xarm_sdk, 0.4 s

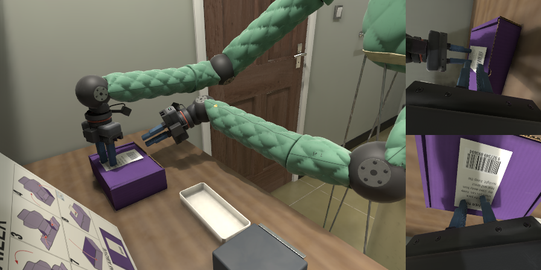R 848 -349 81, 3 1 -100, -63 78 -1, 28. L 722 -371 110, 94 -3 -33, -33 -3 -94, 14. Base. Camera 804 374 451, -31 -85 -42, -93 36 -6
right.set_servo_cartesian([847.6, -349.1, 81.4, -179.3, 1.7, -140.9])
right.set_gripper_position(220)
left.set_servo_cartesian([722.3, -371.0, 110.4, -109.4, -2.1, -91.1])
left.set_gripper_position(110)
base.move(0.0, 0.0, 0.0)

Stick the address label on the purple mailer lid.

right.set_servo_cartesian([844.0, -350.1, 84.9, -179.4, 1.7, -140.9])
right.set_gripper_position(221)
left.set_servo_cartesian([709.3, -372.1, 114.2, -109.1, -1.4, -91.1])
